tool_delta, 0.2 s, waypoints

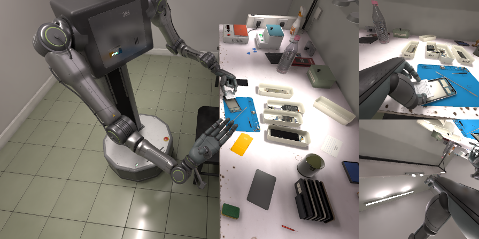R 144 587 416, 23 -97 -4, 71 14 69, 114, tips 18 -44 125, 25 155 125, 5 154 126, -15 155 122, -37 148 100. L 309 866 939, 13 78 -61, -97 -1 -22, 23, tips 18 -29 148, 19 -86 149, 8 -54 74, -12 -51 67, -26 -49 60. Camera 1658, -1 77 64, 100 1 0

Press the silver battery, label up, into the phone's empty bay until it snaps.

R499501502502500500500t499500500i500499500m500500500r500501500l499501498 L500500500500500500485t501492498i500508498m500500501r499500500l500500500
